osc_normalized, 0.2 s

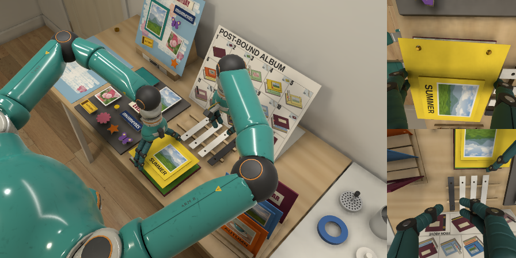R 577 -132 173, 1 1 -100, 7 100 1, 30, tips 0 -24 145, 12 23 147, -12 23 146. L 435 15 42, -5 -13 -99, 99 -10 -3, 126, tips 0 84 140, 12 -83 141, -12 -83 141. Base. Camera 46 -483 963, 46 41 -79, 67 -74 1

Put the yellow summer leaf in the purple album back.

[0.000, 0.000, 0.000, 0.000, 0.000, 0.000, 0.52, 0.000, 0.000, 0.000, 0.000, 0.000, 0.000, 0.000, 0.000, 0.000, 0.001, 0.000, -0.008, 0.000, 0.000, 0.000, -1.00, 0.000, 0.000, 0.000, 0.000, 0.000, 0.000, 0.000, 0.000, 0.000, 0.000, 0.000, 0.000]
